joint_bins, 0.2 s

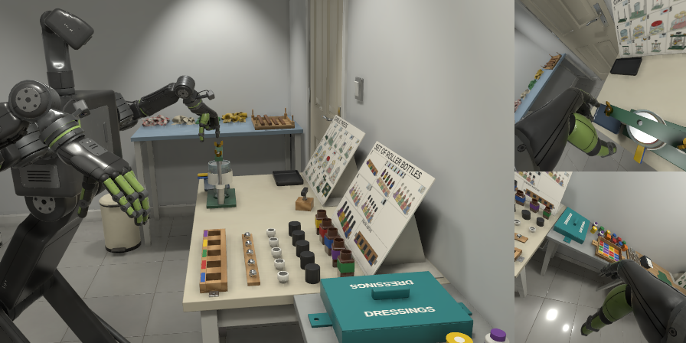R joints 119 99 -91 122 -93 82 -157, 362 -425 313, -1 0 -100, 100 0 -1, 96, tips 15 -12 123, 21 106 124, 4 106 125, -13 107 122, -28 104 102. L joints 119 119 -97 130 55 -102 68, 244 556 241, 0 -2 -100, -39 -92 2, 52, tips 15 -1 124, 15 -93 127, 6 -44 74, -10 -40 66, -21 -39 60. Torso joints 434. Base. Camera 759 -1119 597, -19 94 -28, 98 19 -3

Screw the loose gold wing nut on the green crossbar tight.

128 129 128 128 128 127 128 255 128 128 128 128 128 128 128 128 128 128 128 128 128 128 128 105 102 132 109 126 113 182 107 128 121 128 128 131 128 128 128 128 128 128 128 128 128 128 129 128 128 128
